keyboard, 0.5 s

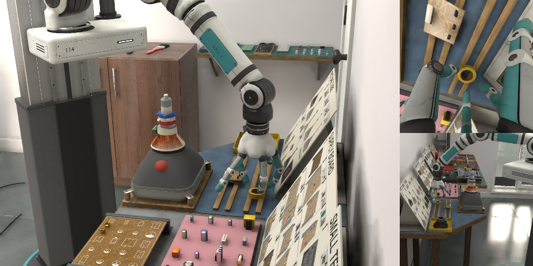R 138 660 1303, 0 100 0, 73 0 -68, 54, tips 0 -35 147, 111 -36 131, 20 29 146, -21 29 147, -113 -36 129. Base. Camera 710, -1 37 93, 100 2 0

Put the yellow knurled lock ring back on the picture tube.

> f21 x10 thumb 0 6 0 middle -2 -4 0 ring 3 -4 0
